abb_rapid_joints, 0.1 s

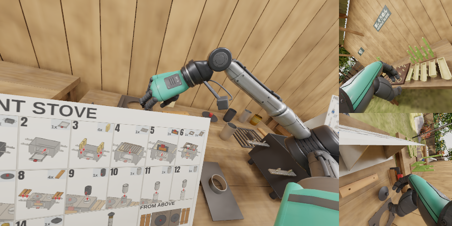R joints 105 87 -59 122 107 -68 -59, 533 -280 195, 49 -17 -86, 12 98 -13, 37, tips 15 21 124, 23 73 126, 6 73 126, -10 40 66, -21 39 60. L joints 33 67 77 115 86 -110 3, 361 502 386, 48 0 -88, -88 0 -48, 20, tips 15 -30 124, 24 -64 125, 6 -65 125, -10 -41 66, -21 -39 60. Torso joints 48. Base. Head -40 14. Camera 266 -60 407, 56 -62 -54, -58 -77 28
T_ROB_R: MoveAbsJ [105.5,87.4,-58.8,122.3,107.1,-67.9,-58.9], vmax, fine, tool0;
T_ROB_R: g_MoveTo 37.0;
T_ROB_R: Set_thumb [15.5,20.6,124.2];
T_ROB_R: Set_index [23.1,72.7,125.6];
T_ROB_R: Set_middle [5.7,72.6,125.8];
T_ROB_R: Set_ring [-9.7,40.4,65.8];
T_ROB_R: Set_little [-21.0,38.9,59.5];
T_ROB_L: MoveAbsJ [33.1,66.8,76.8,115.0,85.7,-110.4,2.7], vmax, fine, tool0;
T_ROB_L: g_MoveTo 19.6;
T_ROB_L: Set_thumb [15.1,-29.5,124.2];
T_ROB_L: Set_index [24.0,-63.8,125.0];
T_ROB_L: Set_middle [5.9,-64.5,125.0];
T_ROB_L: Set_ring [-9.9,-40.7,66.5];
T_ROB_L: Set_little [-21.1,-38.9,59.8];
Set_torso [47.7];
Set_base [0.0,0.0,0.0];
Set_head [-40.1,14.3];

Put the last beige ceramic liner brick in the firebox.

T_ROB_R: MoveAbsJ [104.5,87.7,-59.2,119.4,106.8,-66.4,-61.8], vmax, fine, tool0;
T_ROB_R: Set_thumb [15.3,20.3,124.2];
T_ROB_R: Set_index [23.2,72.5,125.6];
T_ROB_R: Set_middle [5.4,72.4,125.8];
T_ROB_R: Set_little [-20.7,38.8,59.6];
T_ROB_L: MoveAbsJ [33.0,66.7,76.8,115.1,85.7,-110.3,2.7], vmax, fine, tool0;
T_ROB_L: g_MoveTo 19.9;
T_ROB_L: Set_thumb [15.2,-29.5,124.1];
T_ROB_L: Set_index [24.1,-64.0,124.7];
T_ROB_L: Set_middle [5.9,-64.2,125.0];
T_ROB_L: Set_little [-20.9,-38.8,59.8];
Set_base [0.1,0.0,0.0];
